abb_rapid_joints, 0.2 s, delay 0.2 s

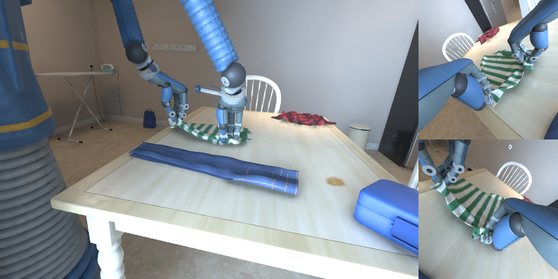R joints 105 8 -6 71 -100 37 54, 799 -280 26, 4 4 -100, 65 75 6, 0, tips 30 68 194, 37 92 199, 7 89 197, -22 89 194. L joints 110 -11 42 97 64 58 -47, 655 -81 85, 6 1 -100, -98 -20 -6, 0, tips 30 -70 194, 37 -95 200, 8 -94 199, -22 -89 194. Torso joints 302. Camera 257 -1018 325, 50 80 -32, 85 -52 5
T_ROB_R: MoveAbsJ [105.0,7.8,-5.8,71.3,-100.5,37.3,54.1], vmax, fine, tool0;
T_ROB_R: g_MoveTo 0.0;
T_ROB_R: Set_thumb [29.5,68.2,193.6];
T_ROB_R: Set_index [37.2,92.1,199.2];
T_ROB_R: Set_middle [7.0,89.1,197.5];
T_ROB_R: Set_ring [-21.8,89.2,193.9];
T_ROB_L: MoveAbsJ [110.1,-10.6,41.7,96.5,63.6,57.9,-46.9], vmax, fine, tool0;
T_ROB_L: g_MoveTo 0.0;
T_ROB_L: Set_thumb [30.1,-69.5,194.0];
T_ROB_L: Set_index [37.4,-95.2,200.0];
T_ROB_L: Set_middle [7.6,-93.8,198.9];
T_ROB_L: Set_ring [-21.6,-89.4,193.6];
Set_torso [302.2];

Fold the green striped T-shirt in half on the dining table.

T_ROB_R: MoveAbsJ [105.4,7.6,-6.1,71.7,-100.6,37.3,54.5], vmax, fine, tool0;
T_ROB_R: Set_thumb [30.5,88.1,185.9];
T_ROB_R: Set_index [36.1,72.9,192.5];
T_ROB_R: Set_middle [7.2,83.9,195.5];
T_ROB_R: Set_ring [-21.8,87.2,193.9];
T_ROB_L: Set_thumb [30.0,-88.1,186.6];
T_ROB_L: Set_index [36.5,-75.7,192.6];
T_ROB_L: Set_middle [8.0,-85.0,195.0];
T_ROB_L: Set_ring [-21.6,-89.3,193.6];
